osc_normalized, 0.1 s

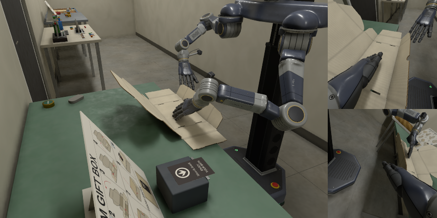R 290 -269 786, -2 -3 -100, 27 96 -3, 30, tips 56 104 75, 27 144 97, 4 153 102, -17 145 98, -40 123 85. L 422 78 801, -51 -22 -83, -61 78 17, 30, tips 56 -104 74, 27 -144 97, 4 -154 102, -18 -146 96, -40 -122 86. Base. Camera 900 875 1328, -33 -82 -48, -93 38 -2

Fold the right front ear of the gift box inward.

[-0.012, 0.035, 0.035, -0.079, 0.024, -0.133, 0.38, 0.000, 0.000, 0.000, 0.000, 0.000, 0.000, 0.000, 0.000, 0.000, 0.000, 0.000, 0.000, 0.000, 0.000, 0.000, 0.000, 0.000, 0.000, 0.000, 0.000, 0.000, 0.39, 0.000, 0.000, 0.000, 0.000, 0.000, 0.000, 0.000, 0.000, 0.000, -0.001, 0.007, 0.001, 0.000, 0.000, 0.000, 0.000, 0.000, 0.000]
